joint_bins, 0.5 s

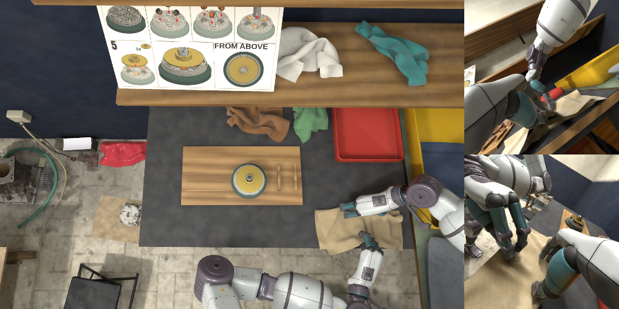R joints 96 39 -87 95 108 -62 -57, 642 -42 27, -9 -1 -100, -23 97 1, 59, tips 21 19 153, 30 98 155, 6 98 154. L joints 64 29 -91 126 -45 -92 85, 555 -66 45, 71 -5 -71, -70 5 -71, 0, tips 21 -49 154, 32 -63 155, 6 -61 154. Torso joints 452. Base. Camera 458 383 1209, 25 5 -97, 19 -98 0

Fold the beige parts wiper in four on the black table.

129 135 125 140 118 141 129 127 128 128 128 128 128 128 128 128 128 125 127 127 130 125 126 127 1 128 128 128 128 128 128 128 128 128 128 128 128 128
